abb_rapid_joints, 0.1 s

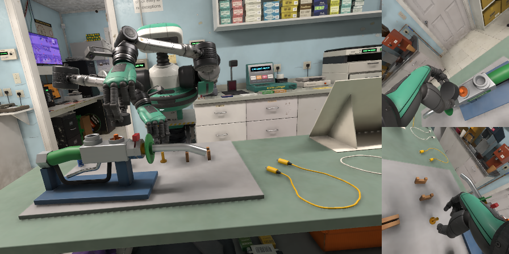R joints 115 39 -105 114 73 -50 43, 501 0 91, -1 0 -100, 75 66 0, 23, tips 15 20 124, 15 73 125, 6 43 74, -10 40 66, -22 39 59. L joints 118 0 -92 52 75 -75 53, 672 -72 229, 0 0 -100, -100 4 0, 43, tips 15 -14 124, 23 -72 125, 6 -72 125, -10 -42 56, -22 -42 51. Torso joints 179. Base. Camera 1233 111 329, -97 0 -26, 2 100 -9
T_ROB_R: MoveAbsJ [115.5,38.6,-105.0,113.5,73.3,-49.9,42.6], vmax, fine, tool0;
T_ROB_R: g_MoveTo 23.2;
T_ROB_R: Set_thumb [15.0,20.2,124.5];
T_ROB_R: Set_index [15.2,73.3,125.2];
T_ROB_R: Set_middle [5.9,43.4,73.9];
T_ROB_R: Set_ring [-10.0,39.7,66.0];
T_ROB_R: Set_little [-21.5,39.1,59.4];
T_ROB_L: MoveAbsJ [118.0,-0.4,-92.0,51.9,75.1,-74.6,52.8], vmax, fine, tool0;
T_ROB_L: g_MoveTo 42.6;
T_ROB_L: Set_thumb [15.1,-14.3,124.4];
T_ROB_L: Set_index [23.4,-72.1,125.4];
T_ROB_L: Set_middle [6.1,-71.7,124.6];
T_ROB_L: Set_ring [-10.2,-42.0,56.3];
T_ROB_L: Set_little [-21.7,-41.6,51.3];
Set_torso [179.2];
Set_base [0.0,0.0,0.0];

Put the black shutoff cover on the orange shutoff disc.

T_ROB_R: MoveAbsJ [115.4,38.5,-105.1,113.4,73.3,-49.9,42.7], vmax, fine, tool0;
T_ROB_R: g_MoveTo 23.3;
T_ROB_R: Set_index [15.0,72.4,125.2];
T_ROB_R: Set_middle [5.8,43.6,74.3];
T_ROB_R: Set_ring [-10.0,39.6,65.5];
T_ROB_R: Set_little [-21.3,39.1,59.4];
T_ROB_L: MoveAbsJ [116.8,-3.7,-91.9,48.9,74.4,-73.8,52.4], vmax, fine, tool0;
T_ROB_L: g_MoveTo 27.2;
T_ROB_L: Set_thumb [17.2,-45.7,116.4];
T_ROB_L: Set_index [21.5,-54.1,120.4];
T_ROB_L: Set_middle [5.8,-57.6,119.6];
T_ROB_L: Set_ring [-10.4,-42.2,56.2];
T_ROB_L: Set_little [-21.0,-40.7,52.1];
